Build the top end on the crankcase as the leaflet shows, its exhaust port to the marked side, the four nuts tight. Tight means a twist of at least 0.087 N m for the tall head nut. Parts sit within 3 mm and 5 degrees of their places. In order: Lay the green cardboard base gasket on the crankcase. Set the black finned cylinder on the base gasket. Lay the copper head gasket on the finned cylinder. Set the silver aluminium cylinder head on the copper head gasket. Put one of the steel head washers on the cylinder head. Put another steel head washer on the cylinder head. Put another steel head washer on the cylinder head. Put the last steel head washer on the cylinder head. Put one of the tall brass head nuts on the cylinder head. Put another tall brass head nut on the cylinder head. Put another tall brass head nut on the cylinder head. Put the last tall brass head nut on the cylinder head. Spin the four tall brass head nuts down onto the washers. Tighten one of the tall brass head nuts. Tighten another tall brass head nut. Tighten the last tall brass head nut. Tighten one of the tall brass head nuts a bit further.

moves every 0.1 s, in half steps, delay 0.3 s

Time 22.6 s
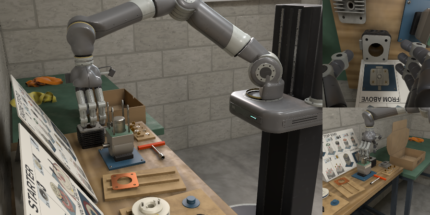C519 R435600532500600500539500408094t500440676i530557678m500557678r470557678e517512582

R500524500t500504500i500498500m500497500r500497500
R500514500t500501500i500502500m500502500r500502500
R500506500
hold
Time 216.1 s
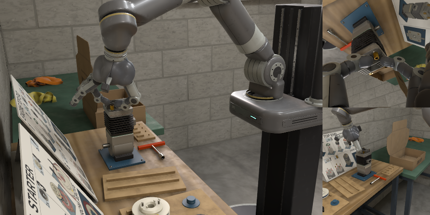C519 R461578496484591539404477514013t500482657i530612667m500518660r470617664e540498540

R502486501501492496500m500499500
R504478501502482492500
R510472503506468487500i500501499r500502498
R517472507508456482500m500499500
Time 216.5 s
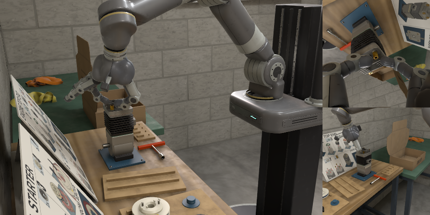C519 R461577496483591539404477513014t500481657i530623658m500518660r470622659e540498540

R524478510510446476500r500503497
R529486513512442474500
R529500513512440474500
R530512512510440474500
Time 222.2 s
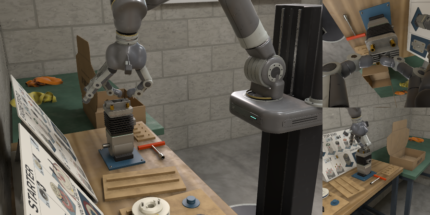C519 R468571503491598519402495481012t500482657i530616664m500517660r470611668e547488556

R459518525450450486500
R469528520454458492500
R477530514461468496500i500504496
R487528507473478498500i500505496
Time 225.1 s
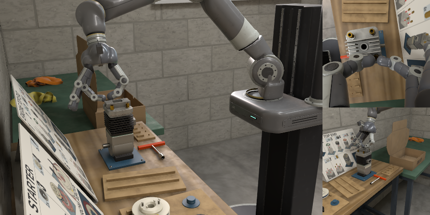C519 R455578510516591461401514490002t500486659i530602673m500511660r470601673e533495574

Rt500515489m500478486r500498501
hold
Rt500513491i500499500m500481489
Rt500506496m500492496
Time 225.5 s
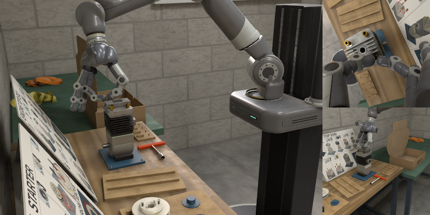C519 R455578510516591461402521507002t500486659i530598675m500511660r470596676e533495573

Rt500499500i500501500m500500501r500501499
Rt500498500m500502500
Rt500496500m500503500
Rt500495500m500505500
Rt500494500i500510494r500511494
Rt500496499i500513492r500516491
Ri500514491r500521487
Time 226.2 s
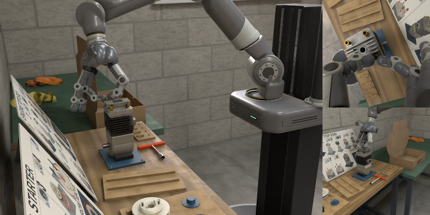C519 R455578510517591461402521507006t500484659i530599675m500513660r470596675e533495573

Ri500513491r500517489
Rt500501500i500512491r500512491
R500496500i500509492r500507495
R500490500500498500500i500506495
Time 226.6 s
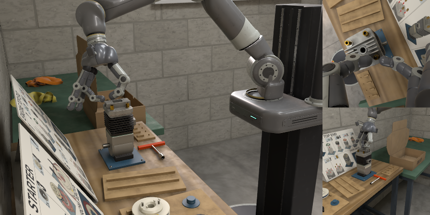C519 R455578510517590461402521507013t500479658i530612667m500516660r470614665e533495573

R502482501498488506500t500501500i500504496r500502498
R506476502496476511500
R511472506493462517500i500504496
R517472507491450520500i500505496
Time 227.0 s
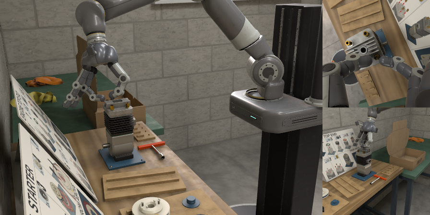C519 R455577510517590461402520505013t500480658i530621660m500516660r470624658e534495573

R524478512490442524500e515490526
R528488511488436526500i500503497
R529500513487436527500
R528512511489436528500
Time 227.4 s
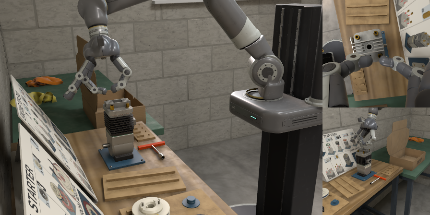C519 R458571511516591461404506472012t500481658i530623658m500516660r470624657e537492577

R524520510490440524500
R517526507491450520500
R509528505493464515500
R504522501495478509500
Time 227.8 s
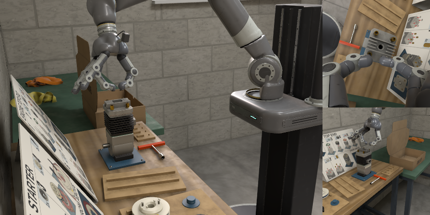C519 R465572513516591461430482430012t500481658i530625657m500516660r470624657e541490582

R500516500499490504500
R500510500
hold
R502502501500500500500
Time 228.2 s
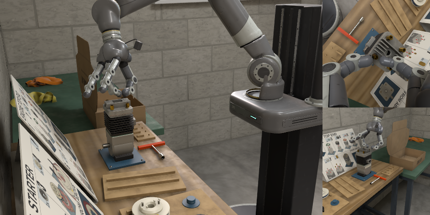C519 R466577514516591461452473417012t500481658i530625657m500516660r470624657e540491584

hold
R500500500
Rt500503500m500498500
Rt500505500m500495500
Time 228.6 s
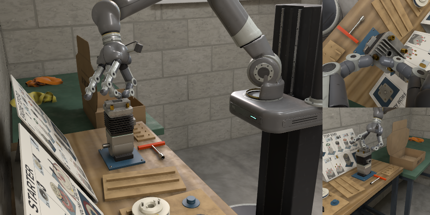C519 R466578514517591461452473416012t500481658i530625657m500516660r470624657e540491584

Rt500505500
Rt500504500m500495500
Rt500504500m500500499
Rt500504500m500500499
Rt500500499m500496498
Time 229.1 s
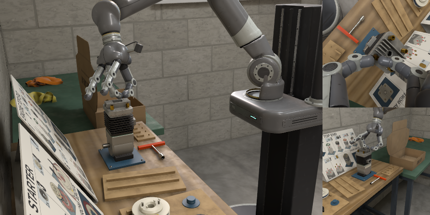C519 R466578514517591461452473416005t500485658i530625657m500513661r470624657e540491584

Rt500505496i500495504m500486493r500496504
Rt500510493i500493506m500478487r500493506
Rt500513491i500493506m500476484r500493506
R500500500500502500500i500492506r500492506
R500500500503520490500t500514491i500492506m500475484r500492506
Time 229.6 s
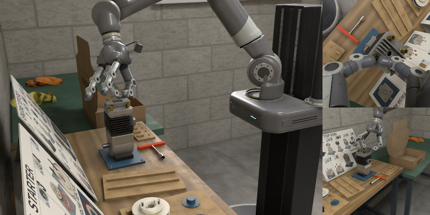C519 R466578514517591461452473416003t500486658i530621660m500513661r470621660e540491584

R500500500508542482500i500492506r500492506
R500500500509552478500i500492505r500492505
R500500500512556476500i500492505m500476484r500492505
R500502500512556476500i500492505r500492505
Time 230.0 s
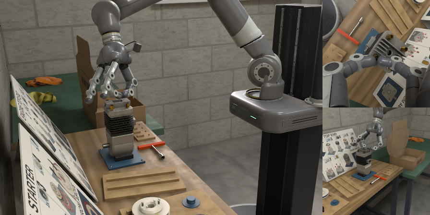C519 R466578514517591461437479425003t500486658i530612667m500512661r470612667e541490583

R500502500510556476500i500492505r500492504
R500502500510556476500
R500502500509554478500
R500502500507536485500t500514490r500496502
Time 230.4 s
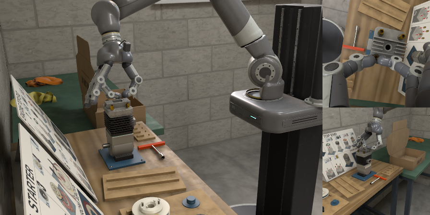C519 R466578514517591461412496453003t500486658i530603672m500513661r470603673e542489580

hold
hold
R500500500500500500500t500512491m500479486
Rt500505497m500491495
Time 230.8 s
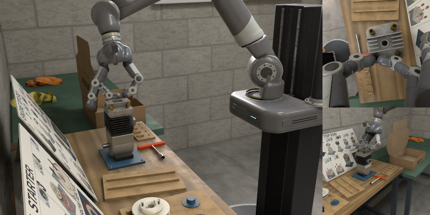C519 R466578514517591461402511484003t500486659i530599675m500512661r470596676e543489577

Rt500499500m500501500r500501499
Rt500498500m500502500
Rt500496500m500504500
Rt500494500i500505497m500506500r500506497
Rt500487500i500514491m500512499r500514492
Rt500489500i500515490r500517490
Ri500516489r500516490
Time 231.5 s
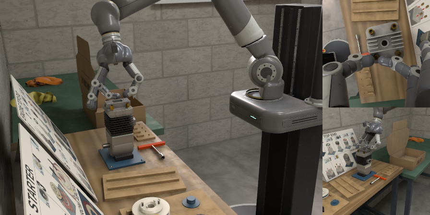C519 R466578514517591461402511484008t500483659i530599675m500515661r470596675e543489577

Rt500497499i500513490r500512492
Ri500509492r500510492
Ri500506495r500507494
Rr500505496
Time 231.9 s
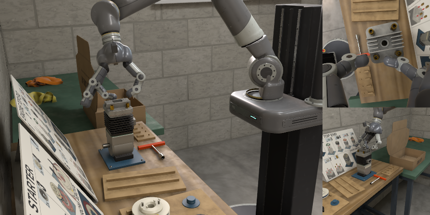C519 R466578514517591461402511484030t500473658i530619662m500526660r470617663e543489577

hold
hold
R500496500
R502492501
R505476497507496504500
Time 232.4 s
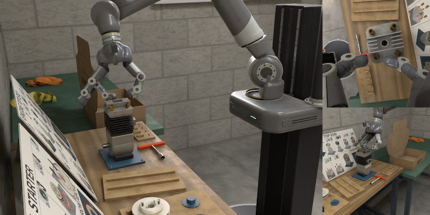C519 R466578514517591461402511484031t500472658i530625657m500526660r470625657e543489577

R509458497513492511500
R518436491522484515500
R527418488531478520500
R534416486535476522500
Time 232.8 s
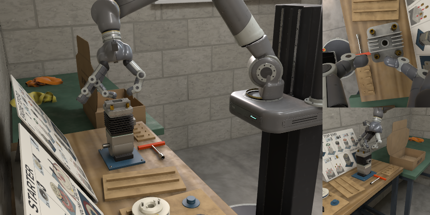C519 R467574514515592464402509482031t500472658i530625657m500526660r470625657e546486575

R536424484534478517500
R529446488527482513500
R517468493518488508500
R509486497510494503500
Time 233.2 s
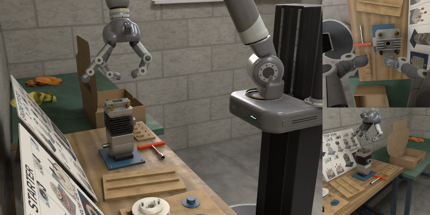C519 R473557512505599488405500468031t500472658i530625657m500526660r470625657e556482568

hold
R500500500
hold
hold
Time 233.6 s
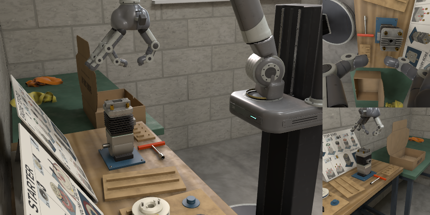C519 R476551511500600499408499461031t500472658i530625657m500526660r470625657e559481566

hold
hold
hold
hold
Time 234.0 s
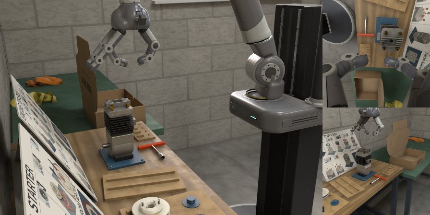C519 R476551511500600499408500461031t500472658i530625657m500526660r470625657e558481566

hold
hold
hold
hold
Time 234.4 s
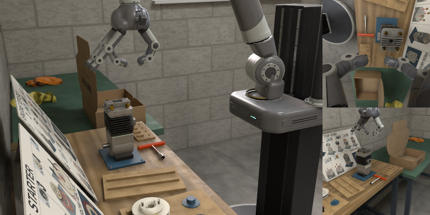C519 R476551511500600499408500461031t500472658i530625657m500526660r470625657e558481566

done
